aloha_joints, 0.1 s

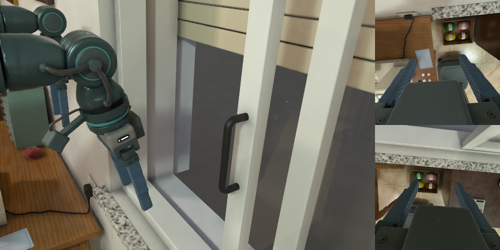R joints 4 130 175 1 -75 -4, 819 -215 1218, 26 0 -96, 0 -100 0, 68. L joints 1 166 176 0 -90 -1, 794 186 1209, 0 0 -100, 0 -100 0, 80. Torso joints 959. Camera 633 -636 1544, 51 75 -41, 84 -55 4
[0.021, 0.166, 0.176, 0.000, -1.570, -0.020, 1.00, 0.064, 0.130, 0.175, 0.017, -1.303, -0.066, 0.85, 0.959]

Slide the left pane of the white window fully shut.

[0.037, 0.166, 0.176, -0.001, -1.570, -0.036, 1.00, 0.101, 0.121, 0.166, 0.045, -1.155, -0.110, 0.80, 0.959]
